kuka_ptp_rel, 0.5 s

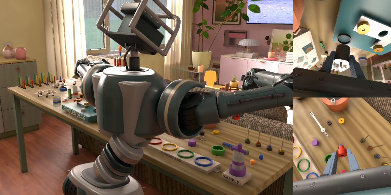R joints 115 55 -110 111 -71 56 -12, 470 -152 165, 22 44 -87, 89 -46 0, 27. L joints 108 74 -121 45 -112 69 -108, 384 821 118, -5 61 -79, -100 -8 0, 39. Torso joints 275. Base. Camera -628 -759 562, 66 70 -26, 73 -69 0

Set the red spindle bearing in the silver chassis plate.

R: GRIP(18.7)
L: PTP_REL {A1 -2.17, A2 -0.89, A3 -0.15, A4 -2.47, A5 1.63, A6 -1.74, A7 -0.37}
L: GRIP(28.9)
